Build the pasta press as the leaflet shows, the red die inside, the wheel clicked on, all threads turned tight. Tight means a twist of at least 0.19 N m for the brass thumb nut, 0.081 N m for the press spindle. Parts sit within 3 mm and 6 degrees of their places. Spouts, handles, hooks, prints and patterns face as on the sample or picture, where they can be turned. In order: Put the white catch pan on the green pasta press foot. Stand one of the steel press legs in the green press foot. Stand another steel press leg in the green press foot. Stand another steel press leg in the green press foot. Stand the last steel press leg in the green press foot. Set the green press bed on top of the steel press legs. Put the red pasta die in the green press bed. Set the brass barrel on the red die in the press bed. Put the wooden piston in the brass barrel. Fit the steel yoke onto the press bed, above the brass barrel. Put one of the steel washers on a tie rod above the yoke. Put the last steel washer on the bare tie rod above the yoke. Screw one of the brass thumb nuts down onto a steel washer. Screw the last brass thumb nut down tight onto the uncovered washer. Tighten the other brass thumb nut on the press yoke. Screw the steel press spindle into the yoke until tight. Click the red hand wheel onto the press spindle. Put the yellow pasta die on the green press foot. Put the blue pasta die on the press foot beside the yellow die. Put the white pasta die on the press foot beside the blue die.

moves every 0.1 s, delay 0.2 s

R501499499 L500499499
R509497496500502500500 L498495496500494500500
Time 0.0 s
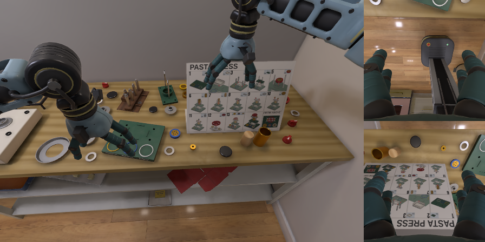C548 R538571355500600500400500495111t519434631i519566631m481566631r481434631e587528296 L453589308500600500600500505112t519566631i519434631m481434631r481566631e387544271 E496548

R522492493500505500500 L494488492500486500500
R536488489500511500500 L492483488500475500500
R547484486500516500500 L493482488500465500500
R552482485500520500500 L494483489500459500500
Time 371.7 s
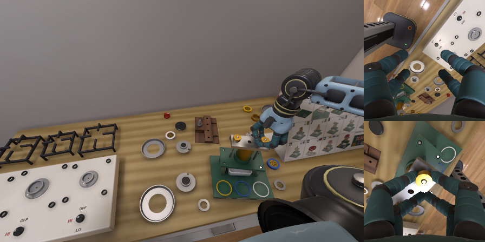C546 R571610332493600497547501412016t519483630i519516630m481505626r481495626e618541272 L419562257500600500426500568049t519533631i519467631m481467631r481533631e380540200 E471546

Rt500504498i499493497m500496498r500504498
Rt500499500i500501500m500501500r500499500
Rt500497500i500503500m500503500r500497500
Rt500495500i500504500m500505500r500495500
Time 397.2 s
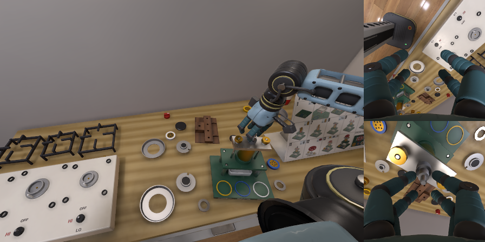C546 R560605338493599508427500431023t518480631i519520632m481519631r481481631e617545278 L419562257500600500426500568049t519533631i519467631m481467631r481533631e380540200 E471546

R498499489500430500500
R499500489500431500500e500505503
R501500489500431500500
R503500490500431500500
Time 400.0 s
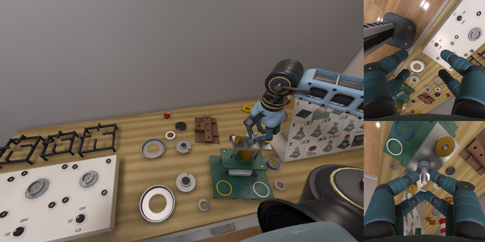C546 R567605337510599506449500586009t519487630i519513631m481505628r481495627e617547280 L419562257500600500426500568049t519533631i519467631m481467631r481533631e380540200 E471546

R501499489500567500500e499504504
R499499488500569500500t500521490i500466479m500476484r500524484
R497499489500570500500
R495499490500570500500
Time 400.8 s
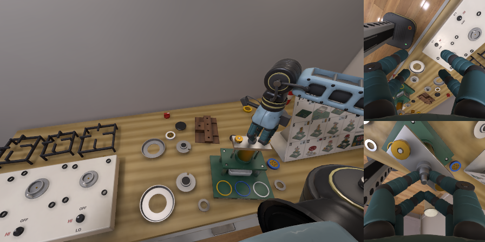C546 R565605330506599490587500549010t519487630i519513631m481505628r481495628e616547281 L419562257500600500426500568049t519533631i519467631m481467631r481533631e380539200 E471546

R490499498500570500500e502502496
R490499501500570500500
R491499502501569500500
R492499504501569500500
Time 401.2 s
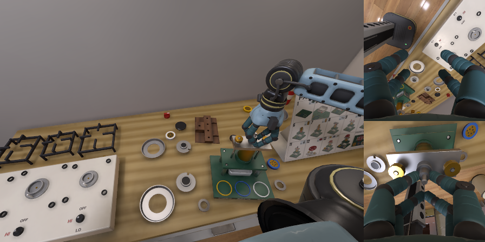C546 R562605330497599489595500469010t519487630i519513631m481505628r481495628e617547281 L419562257500600500427500568049t519533631i519467631m481467631r481533631e380539200 E471546

R493499506501569500500
R495499507500569501500t500519491i501468481r500522486e501499496
R497499508500570501500e501499496
R499499509500570500500e501501498
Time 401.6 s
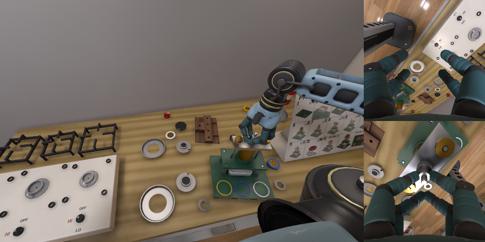C546 R559605332490599496542500409010t519487630i519513631m481505628r481495628e617546279 L419562257500600500427500568049t519533631i519467631m481467631r481533631e380539200 E471546

R501499509500570500500
R503499508500569500500
R505499507500569500500
R507499506500569500500
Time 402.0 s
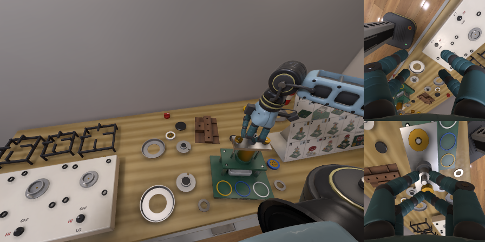C546 R559606336490599504461500408010t519487630i519513631m481505628r481495628e617546278 L419562257500600500426500568049t519533631i519467631m481467631r481533631e380540200 E471546

R508499505500570500500e501499499
R509499503501570500500e500501501
R510499501500570500500t500514494i501475487m500483490r500517490e500501502
R510499499500569500500t500505498i500491496m500494497r500506497e499500504
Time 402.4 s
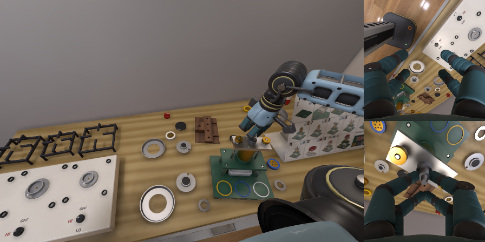C546 R562606339496599510406500467010t519487630i519513631m481505628r481495628e617545278 L419562257500600500426500568049t519533631i519467631m481467631r481533631e380539200 E471546

R510499497500565500500t500499500i500501500m500501500r500499500e499500504
R507499497500546500500t500497500i500503500m500503500r500497500
R503499497500525500500t500496500i500503500m500504500r500496500
R501499498
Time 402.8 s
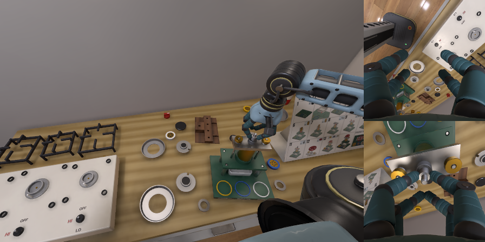C546 R565606339504599510408500540014t519485630i519516631m481507628r481493628e617545279 L419562257500600500426500568049t519533631i519467631m481467631r481533631e380540200 E471546

Rt500499500
Ri500502500m500506502r500494502
R500500499500496500500t500499501m500508502r500492502
R497500500500477500500r500493502
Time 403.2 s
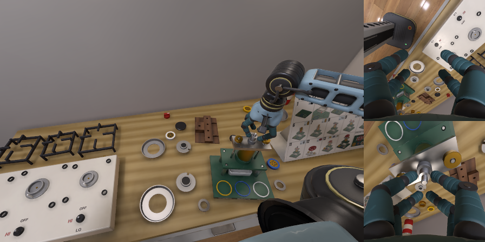C546 R565606338505599510412500547019t519482630i519518631m481511629r481489628e617545279 L419562257500600500426500568049t519533631i519467631m481467631r481533631e380540200 E471546

R494499500500455500500i500501500m500505501r500495501
R491499500500438500500t500499500m500503501r500497501
R490499498500432500500r500498501
R490500497501431500500e500503499
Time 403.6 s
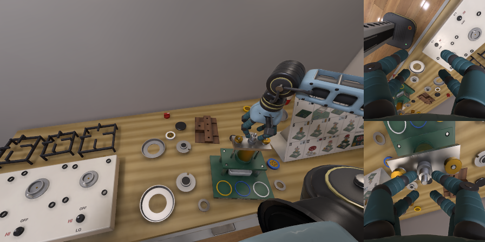C546 R564606339501599511400500507021t519481631i519519631m481518630r481482630e617544279 L419562257500600500426500568049t519533631i519467631m481467631r481533631e380540200 E471546

R491500495501431500500e501504498
R492500493500430500500m500501500e501505500
R494499491500430500500
R495499490500430500500
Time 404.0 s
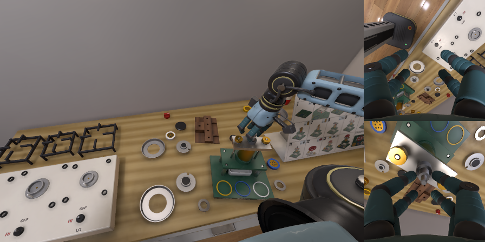C546 R560606338493599508427500431022t519481631i519519631m481519631r481481631e617545278 L419562257500600500427500568049t519533631i519467631m481467631r481533631e380540200 E471546

R497499489500431500500
R499499489500431500500
R501499489500431500500e500504503
R504500489500430500500e499504504
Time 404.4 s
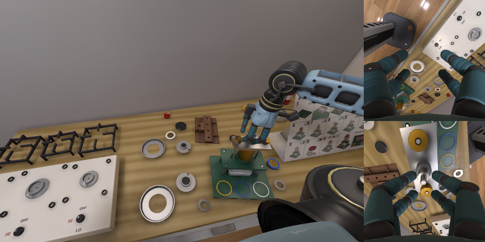C546 R559606334489599500502500400022t519481631i519519631m481519631r481481631e617545279 L419562257500600500426500568049t519533631i519467631m481467631r481533631e380540200 E471546

R506500490500430500500e500505503
R507500492500430500500e499503505
R508499493500431500500e498503506
R509499495500431500500e499501504
